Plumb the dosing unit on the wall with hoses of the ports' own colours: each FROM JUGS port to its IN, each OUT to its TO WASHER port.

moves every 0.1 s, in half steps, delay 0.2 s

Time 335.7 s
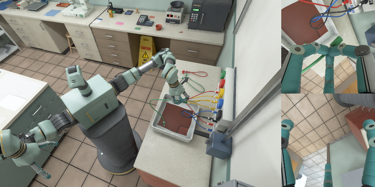C552 R373672294500600500599500511142t500418647i571541647m429541647e315650284 L550701385535592482584461462001t500509631i508499634m492500635e529668461

L573556521496516493500
L578546527495510490500
L581538530493504488500
L584530535494498486500
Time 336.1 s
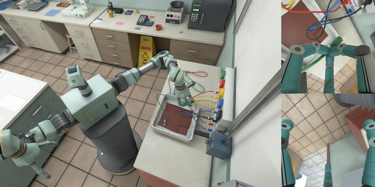C552 R373672294500600500599500511142t500418647i571541647m429541647e315650284 L559710386533592478579461453001t500509631i508499634m492500635e528677465

L584528535492494485500
L584528535492490483500
L582532532492488483500
L579540529494490486500
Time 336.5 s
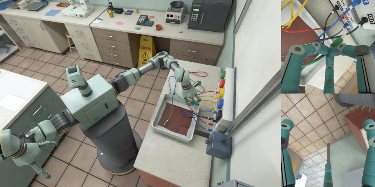C552 R373672294500600500599500511142t500418647i571541647m429541647e315650284 L575717392540588475576453455001t500509631i508499634m492500635e526682470

L574550524494490486500
L568558518495492488500
L561566514496492491500
L552574507498494493500
